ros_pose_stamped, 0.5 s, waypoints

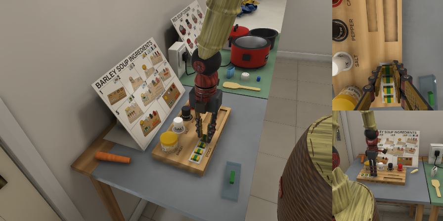R 449 -108 66, -1 0 -100, -99 13 1, 23. Camera 343 437 618, 32 -72 -62, -94 -34 -9
pose: {position: {x: 0.4495, y: -0.1085, z: 0.0661}, orientation: {x: 0.660, y: -0.751, z: -0.003, w: 0.003}}
gripper: {position: 0.0232}

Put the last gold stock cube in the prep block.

pose: {position: {x: 0.4504, y: -0.1077, z: 0.0635}, orientation: {x: 0.659, y: -0.752, z: -0.003, w: 0.003}}
gripper: {position: 0.0134}
